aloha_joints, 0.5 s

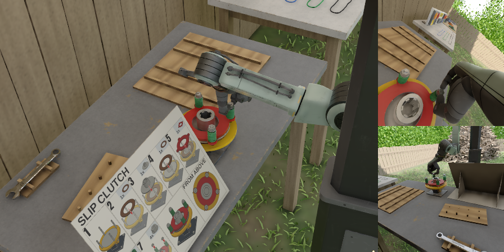R joints -90 10 92 -38 -109 94, 203 439 143, 0 0 -100, 97 -26 0, 8, tips 22 37 128, 24 73 132, 8 54 76, -13 51 68. Torso joints 833. Base. Camera -866 82 1149, 66 31 -69, 37 -93 -6
[-1.574, 0.180, 1.613, -0.667, -1.902, 1.645, 0.07, 0.022, 0.037, 0.128, 0.024, 0.073, 0.132, 0.008, 0.054, 0.076, -0.013, 0.051, 0.068, 0.833, 0.000, 0.000, 0.000]

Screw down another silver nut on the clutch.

[-1.575, 0.154, 1.647, -0.670, -1.857, 1.571, 0.11, 0.023, 0.034, 0.129, 0.023, 0.078, 0.131, 0.008, 0.053, 0.089, -0.013, 0.048, 0.079, 0.833, 0.000, 0.000, 0.000]
